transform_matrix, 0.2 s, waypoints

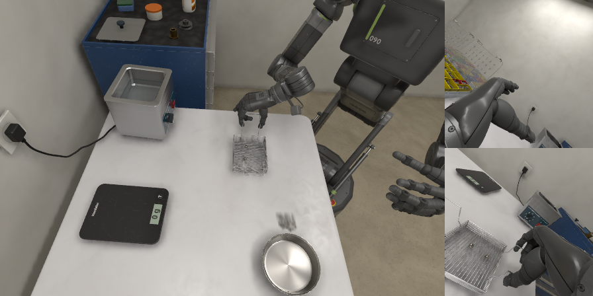R 471 -200 863, 14 -13 -98, 70 -69 19, 38, tips 16 -6 124, 21 59 125, 6 35 103, -12 56 120, -28 89 109. L 529 214 1107, 22 -97 2, -93 -22 -31, 96, tips 15 12 123, 21 -106 124, 4 -106 125, -13 -107 122, -28 -104 102. Camera 974 141 1503, -45 -40 -80, -71 70 5
right matrix: 0.698 0.703 0.137 0.471 0.716 -0.685 -0.132 -0.200 0.001 0.190 -0.982 0.863; gripper: 0.038; thumb: 0.016 -0.006 0.124; index: 0.021 0.059 0.125; middle: 0.006 0.035 0.103; ring: -0.012 0.056 0.120; little: -0.028 0.089 0.109
left matrix: -0.309 -0.925 0.221 0.529 -0.048 -0.217 -0.975 0.214 0.950 -0.312 0.023 1.107; gripper: 0.096; thumb: 0.015 0.012 0.123; index: 0.021 -0.106 0.124; middle: 0.004 -0.106 0.125; ring: -0.013 -0.107 0.122; little: -0.028 -0.104 0.102

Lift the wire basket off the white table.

right matrix: 0.698 0.703 0.138 0.472 0.716 -0.685 -0.135 -0.201 0.000 0.193 -0.981 0.884; gripper: 0.019; thumb: 0.015 0.011 0.124; index: 0.021 0.051 0.122; middle: 0.005 0.041 0.106; ring: -0.011 0.048 0.116
left matrix: -0.310 -0.925 0.221 0.529 -0.048 -0.217 -0.975 0.214 0.950 -0.313 0.023 1.107
